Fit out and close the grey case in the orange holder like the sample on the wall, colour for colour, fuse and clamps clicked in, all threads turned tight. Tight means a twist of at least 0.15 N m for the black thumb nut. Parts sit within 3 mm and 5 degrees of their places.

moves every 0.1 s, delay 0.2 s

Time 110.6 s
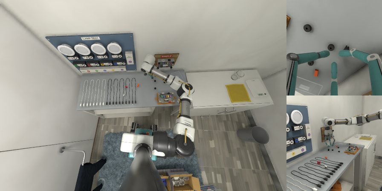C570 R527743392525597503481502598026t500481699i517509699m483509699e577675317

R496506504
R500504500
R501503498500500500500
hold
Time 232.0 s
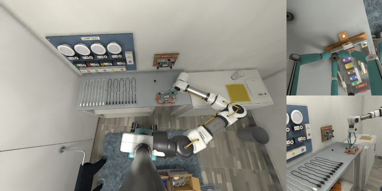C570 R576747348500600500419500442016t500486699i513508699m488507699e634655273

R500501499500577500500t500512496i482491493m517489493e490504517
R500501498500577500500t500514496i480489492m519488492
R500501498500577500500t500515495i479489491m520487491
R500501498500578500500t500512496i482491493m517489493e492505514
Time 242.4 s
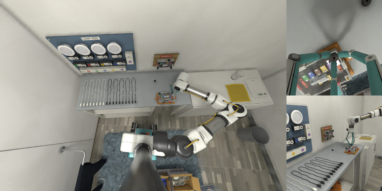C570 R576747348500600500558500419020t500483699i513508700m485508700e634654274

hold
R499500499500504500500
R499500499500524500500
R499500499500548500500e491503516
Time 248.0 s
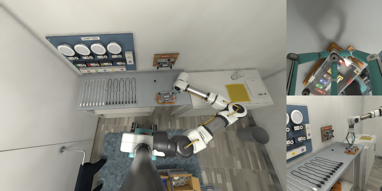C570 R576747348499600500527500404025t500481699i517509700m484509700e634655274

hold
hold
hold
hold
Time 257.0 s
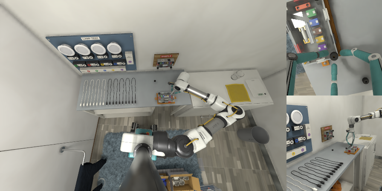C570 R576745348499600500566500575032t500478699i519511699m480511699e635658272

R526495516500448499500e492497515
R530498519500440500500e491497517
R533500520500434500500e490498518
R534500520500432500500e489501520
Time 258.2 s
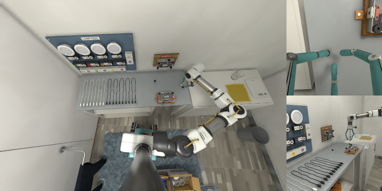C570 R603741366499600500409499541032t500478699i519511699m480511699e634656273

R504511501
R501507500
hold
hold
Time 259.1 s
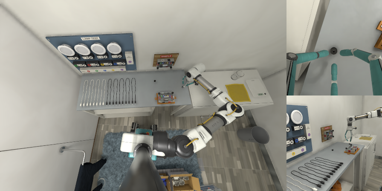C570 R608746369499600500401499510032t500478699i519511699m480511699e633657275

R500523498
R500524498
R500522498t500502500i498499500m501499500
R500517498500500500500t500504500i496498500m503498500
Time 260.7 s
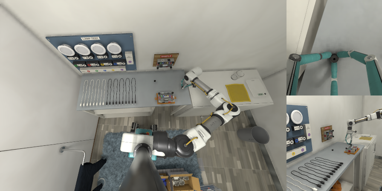C570 R608758369500600500400500509016t500486699i512507699m486508699e632662276

R499485497500499500500
R497477495500494500500e491493515
R493470490500486500500
R488468484500475500500
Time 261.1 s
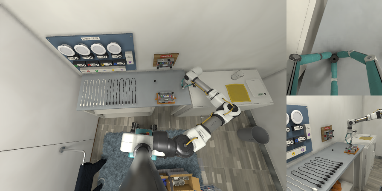C570 R608756369500600500400500509016t500486699i512507699m486508699e632661276

R482470477500462500500
R477477469500450500500
R472485464500441500500e500496500
R470492461500437499500e500498500
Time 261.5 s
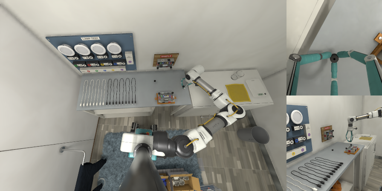C570 R605746365500600500401500485016t500486699i512507699m486508699e635657272

R469496461500434499500e499499502
R469499460500433500500e499502502
R469501460499433500500e499501503
R469501460499433500500
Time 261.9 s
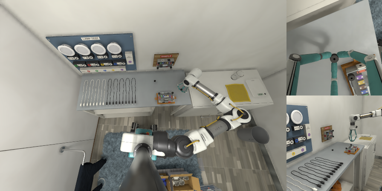C570 R596742353500600501433501425016t500486699i512507699m486508699e638655266

R469501460499433500500
R471500462500436500500
R473501464500441500500
R478502470500451500500
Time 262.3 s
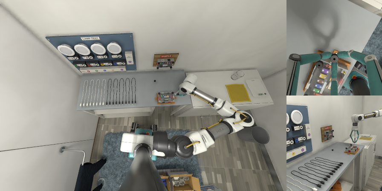C570 R586742340500600500504500400016t500486699i512507699m486508699e640655261

R483504477499463500500e496500512
R488505485499476500500
R493506491499487500500
R496505495500494500500
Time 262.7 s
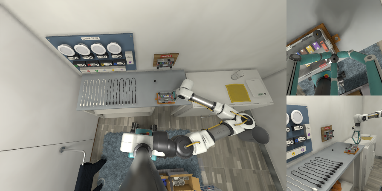C570 R578742330500600500559500419016t500486699i512507699m486508699e641656258

hold
hold
R500501499
hold
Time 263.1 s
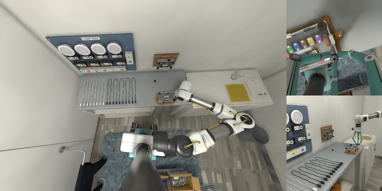C570 R577744329500600500568500427016t500486699i512507699m486508699e641656259

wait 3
R499501498
R499503499
R499505499
R499507499
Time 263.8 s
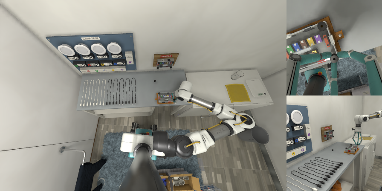C570 R577744329500600500568500427016t500486699i512507699m486508699e641656259

R499507499
R499507498
R499506498
hold
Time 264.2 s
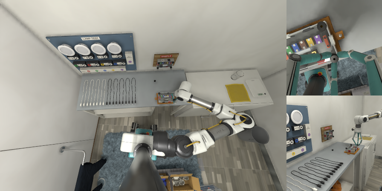C570 R577746329500600500568500427016t500486699i512507699m486508699e641657259

hold
hold
hold
hold
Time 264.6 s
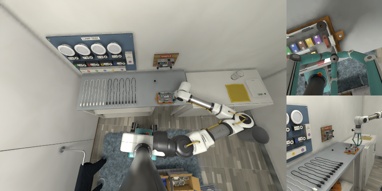C570 R577747329500600500568500427016t500486699i512507699m486508699e641657259

hold
hold
hold
R500501499500524500500
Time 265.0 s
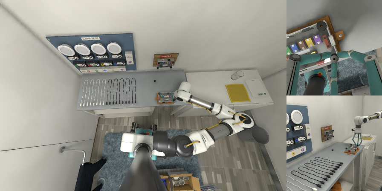C570 R577747329500600500568500427016t500486699i512507699m486508699e641657259

R500501499500549500500t500513495i481489491m518489492
R500501498500568500500i480489491m518488492e494502516
R500501498500575500500
R500501498500577500500
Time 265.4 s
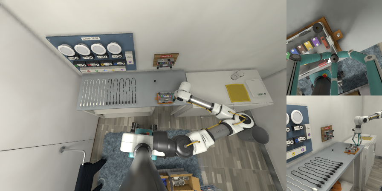C570 R577747329500600500551500414016t500486699i512507699m486508699e641658259

R499501498500578500500
R499502498500578500500
R499502498500578500500e494503516
R499501498500578500500
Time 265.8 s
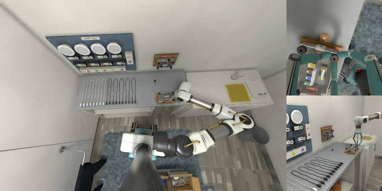C570 R577747328500600500469500405016t500486698i512507699m486508699e641658258

R499501498500578500500
R499501498499578500500
R499501498499577500500
R498502498500577500500e494504516
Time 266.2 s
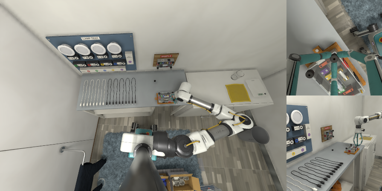C570 R577747328500600500407500464016t500486698i512506699m486508698e641659258

R498502498500578500500
R498501498500578500500
R499501499500578500500
R499501499500578500500e494504516
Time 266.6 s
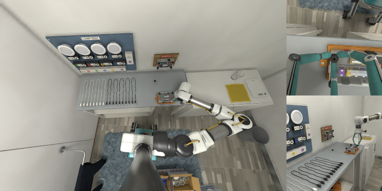C570 R576747328500600500413500549016t500486698i512506699m486508698e641660258

R499501499500578500500
R499501499500578500500
R499502499500578500500
R499502499500578500500e494504516
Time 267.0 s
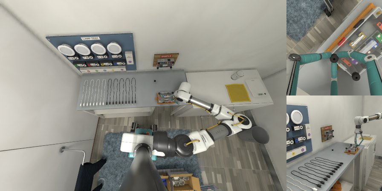C570 R576747328500600500482500598016t500486698i512507699m486508698e641661258

R500502499500578500500
R500501499500577500500
R500501499500577500500t500510497i485493494m514491495
R500501499500578500500t500504499i495498498m505497498e493505517
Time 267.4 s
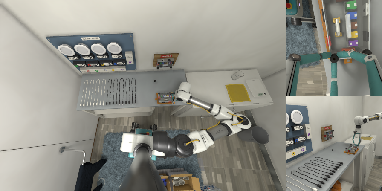C570 R576748329500600500565500576016t500486698i512507699m486508698e641662258

R500502499500570500500t500499500i500501500m499500500
R500501499500529500500t500499500i501501500m499501500
R500501499500482500500t500499500i501501500m498501500
R500501498500445500500t500499500m499500500
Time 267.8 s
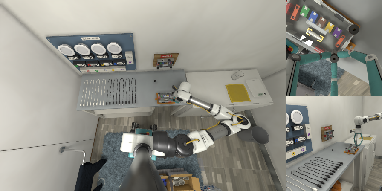C570 R576747329500600500600500500018t500485699i513507699m486508699e641662258

R499501498500429500500e494498517
R499500498500424500500m501499500
R499500498500423500500t500501499
R499500498500423500500
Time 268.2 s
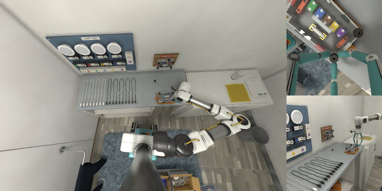C570 R577748328500600500593500536022t500483699i514508699m484509699e641662258

R500500498500423500500
R500499499500422500500e494498517
R500499499500422500500
R499499499500422500500
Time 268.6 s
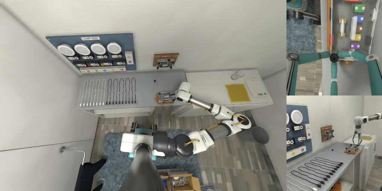C570 R576747328500600500533500595021t500484698i514509699m485508699e641661258

R499500499500422500500
R499500498500422500500t500500501e494499517
R499500499501423500500
R499500499501423500500
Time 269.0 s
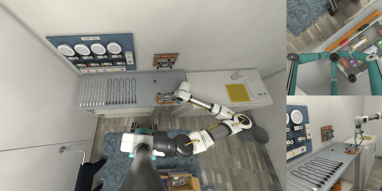C570 R577747328500600500447500585021t500483698i514509699m485508699e641660258

R500500499500423500500
R500501498500422499500t500501499e494498517
R499501499500422499500
R499501499501422500500
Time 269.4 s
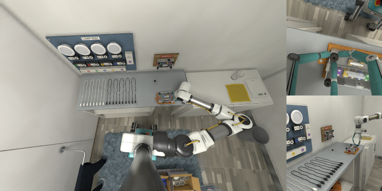C570 R576747328500600500401500514021t500483699i514508699m485508699e641660258

R499500498500422500500i499499500
R499500498500423500500e494497517
R499500498500423500500
R499501499500422500500t500501500
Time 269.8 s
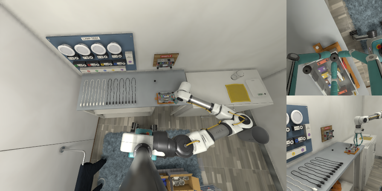C570 R577747329500600500426500432021t500483698i514509699m485508699e641659259

R499501499500422500500t500497501i501500500m501500501
R500501499501422500500m503499501
R499501499501426500500t500497501e494498516
R500500498501447500500m501500500
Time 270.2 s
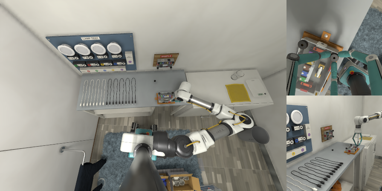C570 R576747328500600500505500400021t500483698i514509699m485508699e641658259

R500500498500471500500t500505499i493496498m508496497
R500500499500489500500t500512496i485491494m515492493
R499501499t500516495i479488492m521488491
Rt500511496i484490493m517492493
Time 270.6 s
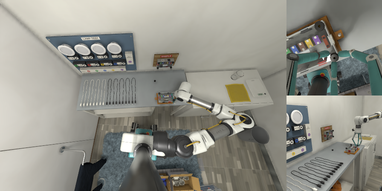C570 R577747328500600500566500425021t500481699i514508699m487507700e641657259

hold
R499500499500513499500i484489493m518492493
R499500499500536499500i483489493
R499500499500558500500m519491493
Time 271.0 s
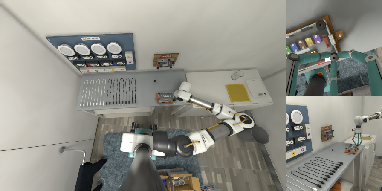C570 R577747328499600500568500426016t500485698i513508699m488506699e641657259

R499501499500571500500
R499501499500576500500t500506498i485494495m512491495e494504516
R499501499500577500500i485495495
R499500500500578500500t500508498i483494494m513490494
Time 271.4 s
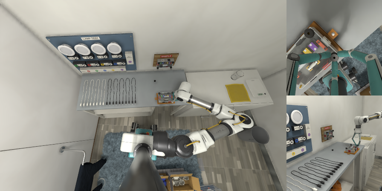C570 R576747329500600500522500402016t500485698i514506699m489508699e641658259

R499500500500578500500t500510497i481492493m516489493e494504516
R499501500500578500500t500512496i479491492m518489492
R499501500500578500500m518489492
R500501499500578500500e493504517
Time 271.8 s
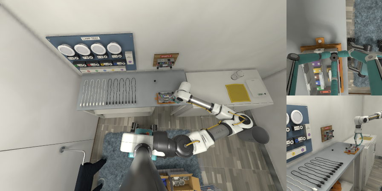C570 R576747329500600500439500421016t500484698i513507699m489507699e641659259

R500501499500578500500
R500500499499577500500
R500500499499577500500i478492491m517488492e494503516
R500501499500578500500t500509497i481494493m514490494
